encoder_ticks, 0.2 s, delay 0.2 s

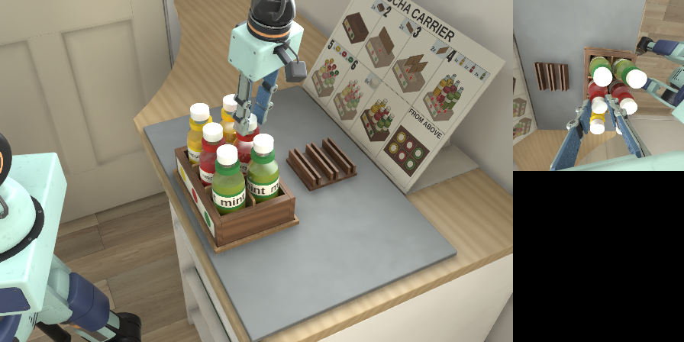R joints -47 21 -41 105 26 67 48, 435 155 200, -12 16 -98, -78 -62 0, 32. Torso joints 400. Base. Camera 355 -557 738, 9 73 -68, 99 -12 0
1508,2292,1582,3237,2343,2815,2590,32,400,0,0,2048

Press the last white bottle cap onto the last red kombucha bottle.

1504,2290,1582,3238,2337,2815,2597,43,399,0,0,2048
